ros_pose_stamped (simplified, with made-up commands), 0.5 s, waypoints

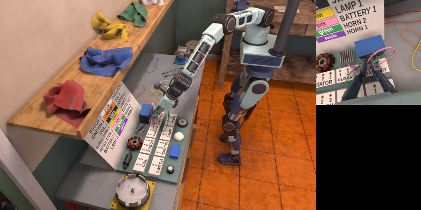R 516 570 863, 51 -1 -86, 0 -100 1, 14. Base. Camera 243 1424 1721, 21 -72 -66, -97 -25 -3
pose: {position: {x: 0.5164, y: 0.5698, z: 0.8634}, orientation: {x: 0.964, y: 0.004, z: 0.266, w: 0.004}}
gripper: {position: 0.0143}
base: {forward: 0.0000, left: 0.0000, turn_left: 0.000}

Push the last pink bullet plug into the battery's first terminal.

pose: {position: {x: 0.5037, y: 0.5680, z: 0.8830}, orientation: {x: 0.964, y: 0.003, z: 0.266, w: 0.004}}
gripper: {position: 0.0000}
base: {forward: 0.0000, left: 0.0001, turn_left: 0.000}
